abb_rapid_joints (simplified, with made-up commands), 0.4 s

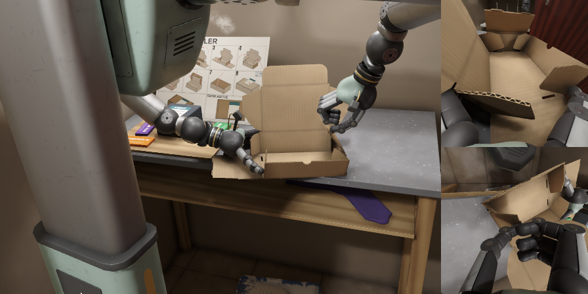R joints 73 68 -95 107 -56 9 23, 456 -270 129, 1 44 -90, -24 87 42, 0, tips 0 2 144, 23 11 109, 0 11 108, -23 11 108. L joints 44 30 -108 85 17 14 137, 432 -100 34, 23 -93 -27, -97 -24 0, 126, tips 0 97 129, 23 -96 132, 0 -96 133, -23 -97 132. Torso joints 839. Base. Camera -510 -555 594, 75 49 -45, 51 -86 -9
T_ROB_R: MoveAbsJ [73.1,68.1,-94.7,106.7,-56.2,8.7,22.7], v10, fine, tool0;
T_ROB_R: g_MoveTo 0.0;
T_ROB_R: Set_thumb [0.0,2.5,143.7];
T_ROB_R: Set_index [23.0,11.1,108.6];
T_ROB_R: Set_middle [0.0,10.7,108.0];
T_ROB_R: Set_ring [-23.0,11.1,108.3];
T_ROB_L: MoveAbsJ [43.9,29.9,-108.0,84.9,17.2,14.0,136.8], v10, fine, tool0;
T_ROB_L: g_MoveTo 126.1;
T_ROB_L: Set_thumb [0.0,97.3,129.0];
T_ROB_L: Set_index [23.0,-96.5,132.3];
T_ROB_L: Set_middle [0.0,-95.8,132.6];
T_ROB_L: Set_ring [-23.0,-97.4,132.0];
Set_torso [838.7];
Set_base [0.0,0.0,0.0];

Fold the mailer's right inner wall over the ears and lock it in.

T_ROB_R: MoveAbsJ [74.6,68.4,-94.0,101.3,-58.9,12.6,18.4], v100, fine, tool0;
T_ROB_R: g_MoveTo 0.4;
T_ROB_R: Set_thumb [0.0,-1.0,146.0];
T_ROB_R: Set_index [23.0,11.0,108.7];
T_ROB_R: Set_middle [0.0,10.8,107.9];
T_ROB_R: Set_ring [-23.0,10.9,108.7];
T_ROB_L: MoveAbsJ [43.9,29.9,-108.0,85.0,17.2,13.8,136.8], v10, fine, tool0;
T_ROB_L: Set_thumb [0.0,96.9,129.1];
T_ROB_L: Set_index [23.0,-96.8,131.9];
T_ROB_L: Set_middle [0.0,-96.5,132.0];
T_ROB_L: Set_ring [-23.0,-96.8,132.2];
Set_base [0.1,0.0,0.0];
